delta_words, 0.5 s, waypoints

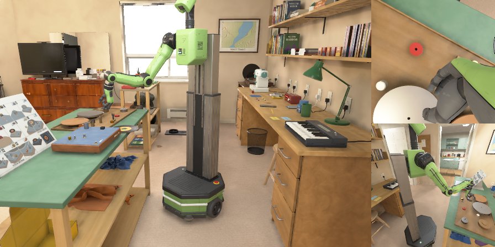R -590 367 1791, -77 60 23, 58 80 -17, 32, tips 15 23 124, 24 70 126, 6 70 125, -10 41 66. Base. Camera 475, 0 27 96, 100 0 0

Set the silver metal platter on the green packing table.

R left 1 down 48 away 1 ccw 1 close 1t500500500i500499500m500500500r500500500 B500500500
